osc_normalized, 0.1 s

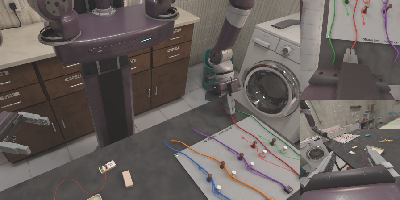R 254 -347 995, 62 78 -7, 78 -62 -2, 94. L 381 319 887, 54 -4 -84, -7 -100 0, 2. Base. Camera 762 -257 1475, -66 37 -66, 49 87 0

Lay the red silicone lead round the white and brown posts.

[0.000, 0.000, 0.000, 0.000, 0.000, 0.000, -1.00, 0.012, -0.048, 0.098, -0.002, -0.004, 0.044, 1.00, 0.000, 0.000, 0.000]
